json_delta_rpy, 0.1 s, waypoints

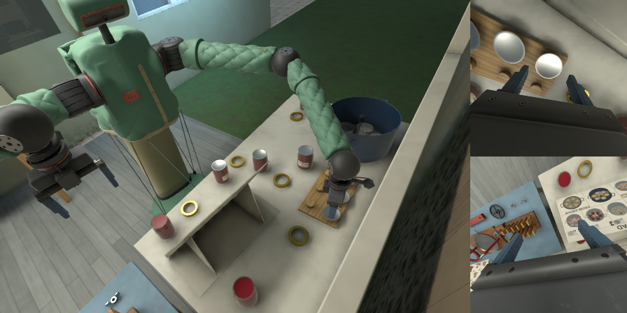R 655 -345 1204, 0 0 -100, 0 100 0, 110. L 982 240 859, 0 0 -100, 40 -92 0, 76. Base. Camera 1180 -261 1621, -60 40 -70, 66 74 -14

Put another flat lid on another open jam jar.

{"right": {"position": {"x": 0.0, "y": -0.1, "z": -0.1}, "rotation": {"roll": -0.1, "pitch": 0.0, "yaw": 0.0}}, "left": {"position": {"x": 0.6, "y": -0.7, "z": -7.7}, "rotation": {"roll": 0.1, "pitch": 0.0, "yaw": -0.2}}, "base": {"forward": -0.1, "left": 0.0, "turn_left": 0.0}}
